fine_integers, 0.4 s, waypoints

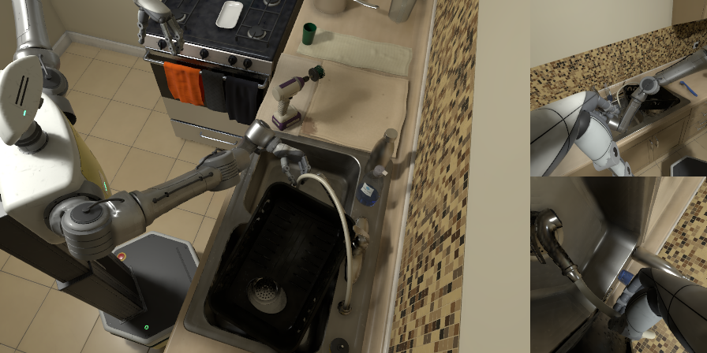R 713 -161 223, -23 -95 -23, 96 -19 -19, 11, tips 15 32 135, 18 61 135, 5 59 136, -11 58 131. L 431 254 638, -24 -25 -94, -65 76 -3, 104, tips 9 10 133, 25 -112 135, 6 -113 135, -11 -113 131. Camera 293 -690 1449, 23 43 -87, 88 -47 0
71275,-16110,22312,14795,14134,-13696,1150,1549,3224,13468,1828,6050,13516,541,5937,13554,-1110,5755,13148,43077,25351,63798,9665,-26402,2187,10370,876,994,13308,2486,-11244,13485,648,-11259,13531,-1136,-11318,13131

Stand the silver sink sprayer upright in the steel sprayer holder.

71539,-15909,31255,14836,14110,-13715,0,2054,7252,11661,2153,3859,12518,533,4793,13028,-1102,5159,12895,43070,25297,63812,9670,-26410,2170,10370,877,990,13310,2491,-11247,13484,650,-11254,13532,-1137,-11317,13131
